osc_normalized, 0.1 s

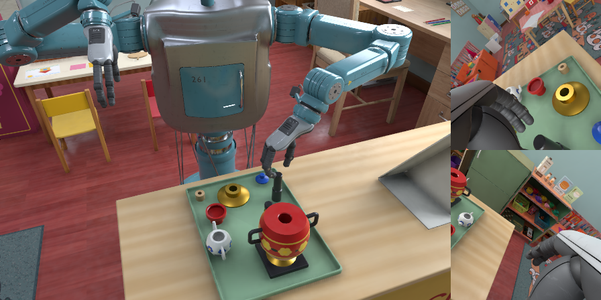R 406 -242 310, 0 0 -100, 100 0 0, 96, tips 15 -12 123, 21 106 124, 4 106 125. L 512 138 118, 0 0 -100, -50 87 0, 37, tips 15 -21 124, 21 -72 126, 4 -73 126. Base. Camera 1152 -32 682, -79 5 -61, 9 100 -3

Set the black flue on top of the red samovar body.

[0.000, 0.000, 0.000, 0.000, 0.000, 0.000, -1.00, 0.000, 0.000, 0.000, 0.000, 0.000, 0.000, 0.000, 0.000, 0.000, 0.001, -0.004, -0.028, 0.000, 0.000, 0.000, 0.37, 0.000, -0.015, 0.000, 0.000, 0.019, 0.000, 0.003, 0.019, 0.000, 0.000, 0.000, 0.000]
